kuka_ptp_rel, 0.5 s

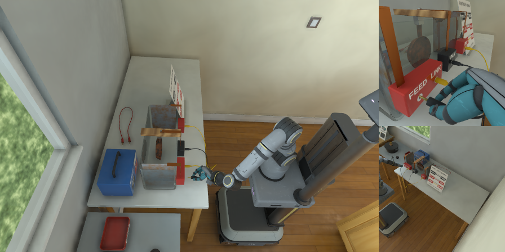R joints -27 16 6 120 106 -55 1, 499 100 925, 66 9 -74, 14 -99 0, 1, tips 13 31 104, 13 52 105, 5 38 52. Torso joints 492. Base. Camera 591 607 1906, -5 -65 -76, -100 0 7

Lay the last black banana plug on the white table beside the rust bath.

PTP_REL {A1 -1.72, A2 28.66, A3 1.23, A4 -37.94, A5 7.95, A6 -12.97, A7 -6.87}
GRIP(0.0)
SET_thumb({thumb_x 1.1, thumb_y 10.7, thumb_z -7.1})
SET_index({index_x 1.5, index_y -11.2, index_z -7.1})
